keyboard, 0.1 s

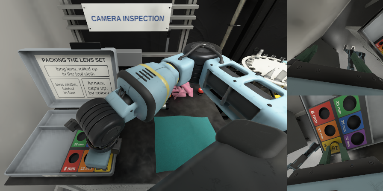R -124 404 133, -20 98 2, 8 0 100, 27. L -544 176 -85, 0 100 0, 87 0 50, 110. Base. Head -30 45. Camera 459, 0 71 71, 100 0 0

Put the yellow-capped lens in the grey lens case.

R> f2 x5
